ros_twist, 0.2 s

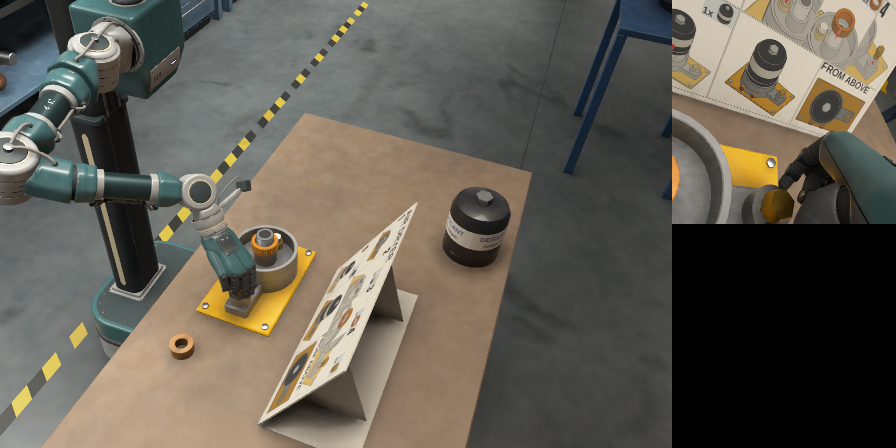R 470 -371 79, -1 0 -100, 89 -46 -1, 20, tips 15 22 125, 15 71 126, 7 43 75, -10 40 66, -22 39 59. Base. Camera 875 -1130 1053, -20 71 -68, 95 32 6

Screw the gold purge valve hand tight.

twist: {linear: {x: 0.000, y: 0.003, z: -0.001}, angular: {x: 0.01, y: 0.01, z: -0.57}}
gripper: {position: 0.014}
thumb: {thumb_x: 0.000, thumb_y: 0.010, thumb_z: 0.000}
index: {index_x: 0.000, index_y: -0.015, index_z: 0.000}
middle: {middle_x: 0.000, middle_y: 0.000, middle_z: 0.000}
ring: {ring_x: 0.000, ring_y: 0.000, ring_z: 0.000}
little: {little_x: 0.000, little_y: 0.000, little_z: 0.000}
cmd_vel: {linear: {x: 0.000, y: 0.000}, angular: {z: 0.00}}
